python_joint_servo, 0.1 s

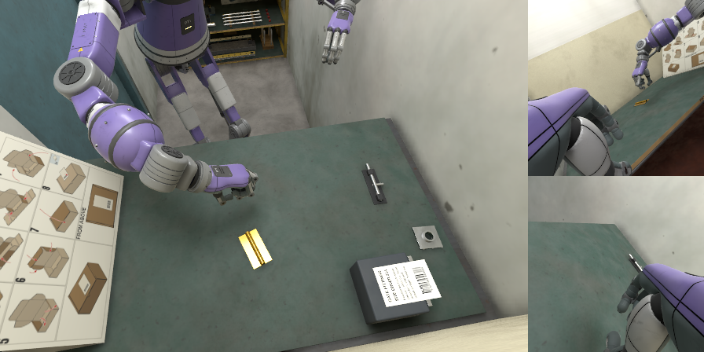R joints 100 42 -73 54 115 -65 -79, 642 -239 943, 20 5 -98, 23 97 10, 16, tips 17 25 106, 17 69 108, 6 44 74, -10 40 66. L joints 23 60 7 111 113 -53 -49, 456 244 995, 26 -47 -84, -51 68 -53, 30, tips 15 -25 124, 21 -69 125, 4 -70 126, -12 -70 121. Torso joints 436. Base. Camera 941 -386 1557, -42 32 -85, 63 77 -3
right.servo_j([1.740, 0.730, -1.276, 0.942, 2.014, -1.130, -1.374])
right.gripper.move(0.016)
right.move_thumb(0.017, 0.025, 0.106)
right.move_index(0.017, 0.069, 0.108)
right.move_middle(0.006, 0.044, 0.074)
right.move_ring(-0.010, 0.040, 0.066)
left.servo_j([0.399, 1.051, 0.120, 1.944, 1.976, -0.925, -0.857])
left.gripper.move(0.030)
left.move_thumb(0.015, -0.025, 0.124)
left.move_index(0.021, -0.069, 0.125)
left.move_middle(0.004, -0.070, 0.126)
left.move_ring(-0.012, -0.070, 0.121)
torso.move(0.436)
base.move(0.000, 0.000, 0.000)

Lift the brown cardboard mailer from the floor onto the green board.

right.servo_j([1.741, 0.728, -1.277, 0.941, 2.013, -1.130, -1.374])
right.move_thumb(0.017, 0.026, 0.106)
right.move_index(0.016, 0.069, 0.108)
left.servo_j([0.400, 1.050, 0.119, 1.943, 1.976, -0.926, -0.858])
left.gripper.move(0.029)
left.move_index(0.022, -0.069, 0.126)
base.move(-0.047, 0.019, -0.001)
